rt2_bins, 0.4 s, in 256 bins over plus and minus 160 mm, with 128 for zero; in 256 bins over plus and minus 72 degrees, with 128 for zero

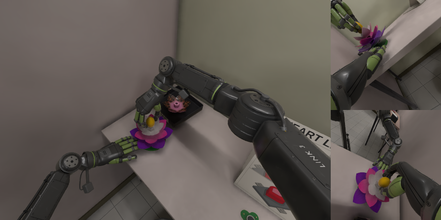R 475 116 911, -1 -1 -100, -64 77 0, 34, tips 15 23 125, 24 71 125, 6 72 125, -10 41 66, -21 39 60. L 375 220 746, 22 -26 -94, -62 71 -34, 30, tips 55 -104 74, 27 -143 97, 5 -154 102, -18 -145 98, -40 -123 85. Base. Head 7 49. Camera 99 12 1417, 66 8 -75, 12 -99 0

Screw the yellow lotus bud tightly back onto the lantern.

0 128 128 128 128 128 130 221 130 149 121 126 118 125 127 119 124 128 128 126 128 128 126 128 128 128 128 128 128 217 128 128 128 128 128 128 127 128 127 128 128 128 128 128 128 128 128 128 128 128
